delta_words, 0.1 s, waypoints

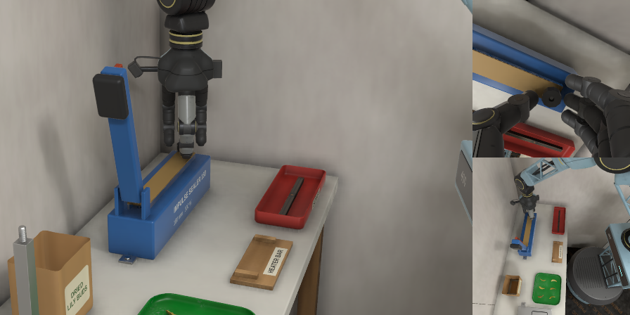R -78 498 1317, 1 100 0, -10 0 100, 37, tips 0 -31 176, 30 28 178, 0 29 178, -30 28 178. Base. Camera 1428, 1 37 93, 100 -3 0

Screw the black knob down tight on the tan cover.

R right 1 up 1 ccw 36 close 1t500500500i500499500m500500500r500500500 B500500500
